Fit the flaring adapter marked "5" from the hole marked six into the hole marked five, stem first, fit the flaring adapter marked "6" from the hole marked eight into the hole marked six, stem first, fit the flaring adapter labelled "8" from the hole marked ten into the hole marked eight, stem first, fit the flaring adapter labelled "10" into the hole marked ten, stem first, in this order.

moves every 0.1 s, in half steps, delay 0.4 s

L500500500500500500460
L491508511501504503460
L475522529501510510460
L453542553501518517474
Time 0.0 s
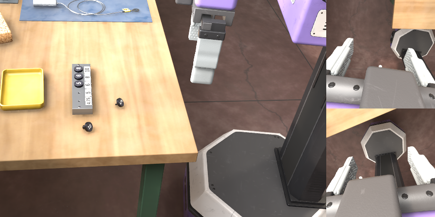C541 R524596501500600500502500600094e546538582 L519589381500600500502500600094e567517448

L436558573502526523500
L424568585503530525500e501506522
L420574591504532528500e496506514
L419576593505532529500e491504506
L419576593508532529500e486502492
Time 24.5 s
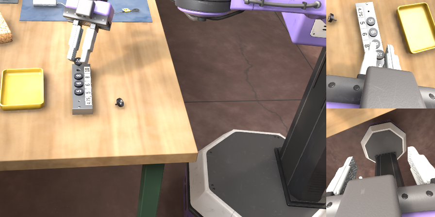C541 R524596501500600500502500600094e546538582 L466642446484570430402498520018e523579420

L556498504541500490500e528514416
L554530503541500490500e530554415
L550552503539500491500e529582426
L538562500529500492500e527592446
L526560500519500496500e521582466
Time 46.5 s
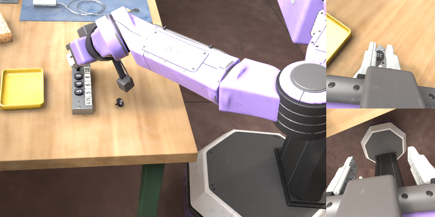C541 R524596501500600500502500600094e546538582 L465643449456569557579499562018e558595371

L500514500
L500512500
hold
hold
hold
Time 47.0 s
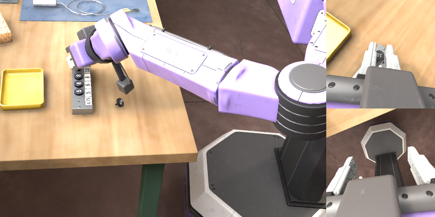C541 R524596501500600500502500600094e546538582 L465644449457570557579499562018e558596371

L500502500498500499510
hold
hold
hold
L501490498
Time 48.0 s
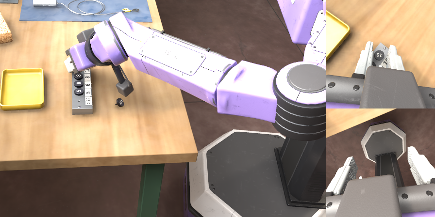C541 R523596501500600500502500600094e546538582 L465645449457570557579499562028e558596372

L539430453
L534442457
L525462468
L513480482
hold
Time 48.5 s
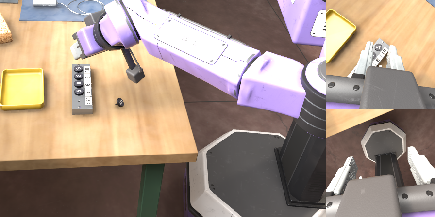C541 R524596501500600500502500600094e546538582 L470631443456570557579499562028e564590367

hold
hold
hold
hold
hold
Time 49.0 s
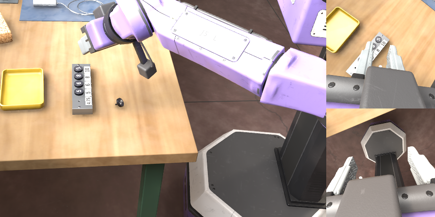C541 R524596501500600500502500600094e546538582 L474625438457570557579499562028e571587364

hold
hold
hold
hold
hold
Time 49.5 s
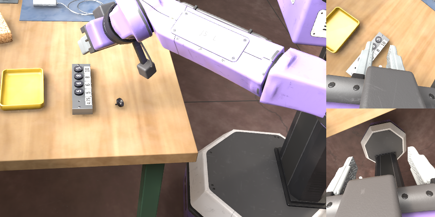C541 R524596501500600500502500600094e546538582 L474625438457570557579499562028e570587364

hold
hold
hold
hold
hold
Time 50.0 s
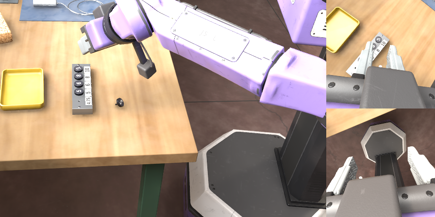C541 R524596501500600500502500600094e546538582 L474625438457570557579499562028e570587364

done
